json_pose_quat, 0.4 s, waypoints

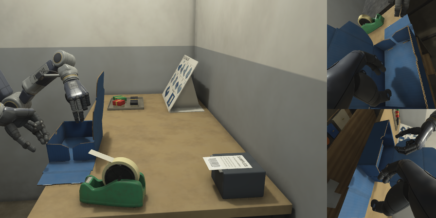R 463 -191 98, 63 -12 -77, 23 97 3, 46, tips 15 16 124, 23 77 125, 7 77 125, -10 40 66, -22 39 59. L 534 39 106, 14 2 -99, -38 93 -4, 41, tips 15 -19 124, 24 -74 125, 7 -74 126, -10 -41 66, -22 -40 59. Base. Camera 768 -1007 422, 8 96 -27, 100 -9 -1
{"right": {"position": [0.463, -0.191, 0.098], "rotation": [0.337, 0.112, 0.934, -0.024], "gripper": 0.046, "thumb": [0.015, 0.016, 0.124], "index": [0.023, 0.077, 0.125], "middle": [0.007, 0.077, 0.125], "ring": [-0.010, 0.040, 0.066], "little": [-0.022, 0.039, 0.059]}, "left": {"position": [0.534, 0.039, 0.106], "rotation": [0.068, -0.192, 0.979, -0.005], "gripper": 0.041, "thumb": [0.015, -0.019, 0.124], "index": [0.024, -0.074, 0.125], "middle": [0.007, -0.074, 0.126], "ring": [-0.010, -0.041, 0.066], "little": [-0.022, -0.040, 0.059]}, "base": [0.000, 0.000, 0.000]}

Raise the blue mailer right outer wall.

{"right": {"position": [0.422, -0.236, 0.091], "rotation": [0.378, 0.004, 0.926, 0.000], "index": [0.023, 0.078, 0.125], "ring": [-0.010, 0.040, 0.065]}, "left": {"position": [0.536, 0.007, 0.077], "rotation": [0.003, -0.284, 0.959, 0.000], "ring": [-0.010, -0.040, 0.066], "little": [-0.021, -0.039, 0.060]}}
